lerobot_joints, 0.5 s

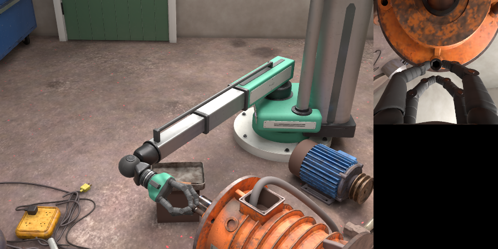R joints -54 234 234 79 -93 -137, 406 898 295, -82 53 -19, -50 -53 68, 15, tips 18 -15 145, 18 17 146, -18 4 146, -18 -5 146. Torso joints 12. Camera 349 1907 1184, 6 -86 -51, -100 -6 -1
{"j1.pos": -53.9, "j2.pos": 234.1, "j3.pos": 234.1, "j4.pos": 78.9, "j5.pos": -93.1, "j6.pos": -136.8, "grip.pos": 12, "thumb_x.pos": 18.1, "thumb_y.pos": -14.6, "thumb_z.pos": 144.9, "index_x.pos": 18.4, "index_y.pos": 16.8, "index_z.pos": 145.9, "middle_x.pos": -18.4, "middle_y.pos": 4.4, "middle_z.pos": 145.7, "ring_x.pos": -18.4, "ring_y.pos": -5.1, "ring_z.pos": 145.6, "t1.pos": 12.4}

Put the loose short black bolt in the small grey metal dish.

{"j1.pos": -53.9, "j2.pos": 212.0, "j3.pos": 212.0, "j4.pos": 80.0, "j5.pos": -85.1, "j6.pos": -167.4, "grip.pos": 0, "thumb_x.pos": 18.2, "thumb_y.pos": 6.4, "thumb_z.pos": 134.6, "index_x.pos": 19.4, "index_y.pos": -16.3, "index_z.pos": 127.8, "middle_x.pos": -18.4, "middle_y.pos": -28.4, "middle_z.pos": 123.9, "ring_x.pos": -18.4, "ring_y.pos": 27.8, "ring_z.pos": 123.7, "t1.pos": 12.4}
